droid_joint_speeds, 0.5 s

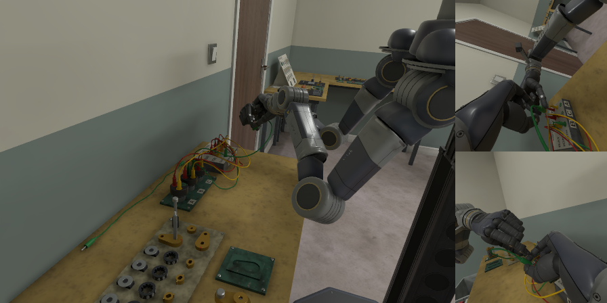R joints 16 33 5 66 84 -102 -32, 498 -117 992, -34 82 -46, 70 55 46, 1, tips 15 35 124, 16 56 125, 7 45 63, -10 43 56, -22 42 51. L joints 15 37 -59 106 29 -56 -28, 487 -102 1017, 60 -20 -77, -13 93 -34, 8, tips 15 -30 124, 15 -63 125, 7 -44 74, -10 -40 66, -21 -39 59. Torso joints 602. Base. Camera 268 877 1333, 28 -87 -40, -94 -33 6

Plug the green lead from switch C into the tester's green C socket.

[0.00, 0.00, 0.00, 0.00, 0.00, 0.00, 0.00, 1.00, 0.000, 0.000, 0.000, 0.000, 0.000, 0.000, 0.000, 0.000, 0.000, 0.000, 0.000, 0.000, 0.000, 0.000, 0.000, 0.00, -0.08, -0.04, 0.03, -0.10, 0.02, 0.01, 0.91, 0.000, 0.000, 0.000, 0.000, 0.000, 0.000, 0.000, 0.000, 0.000, 0.000, 0.000, 0.000, 0.000, 0.000, 0.000, 0.000, 0.000, 0.000, 0.000]
